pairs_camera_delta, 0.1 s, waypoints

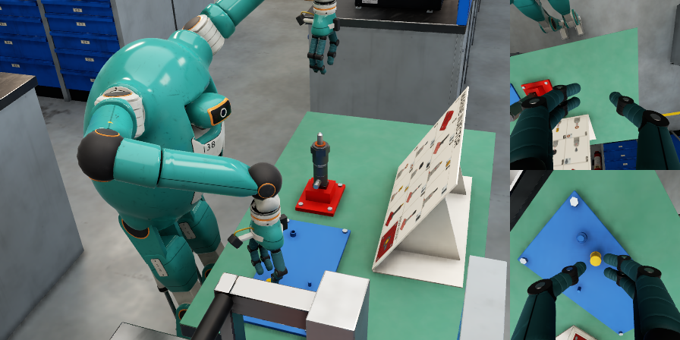R 31 217 1274, 6 83 55, -49 -45 74, 25, tips 0 -22 145, 12 20 146, -12 20 146. L 193 -293 1655, 7 83 55, 57 -49 66, 42, tips 0 30 146, 12 -29 147, -12 -30 147. Base. Camera 1849, -7 -83 -56

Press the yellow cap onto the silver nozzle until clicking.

R: position x=+2 y=+21 z=+14 rotation rx=-0.6 ry=+0.5 rz=-0.6 grip=+1 thumb thumb_x=+0 thumb_y=+0 thumb_z=+0 index index_x=+0 index_y=+0 index_z=+0 middle middle_x=+0 middle_y=+0 middle_z=-1 | L: position x=+0 y=+1 z=+0 thumb thumb_x=+0 thumb_y=+0 thumb_z=+0 index index_x=+0 index_y=+0 index_z=+0 middle middle_x=+0 middle_y=+0 middle_z=+0 | base forward=+0 left=+0 turn_left=+0.0
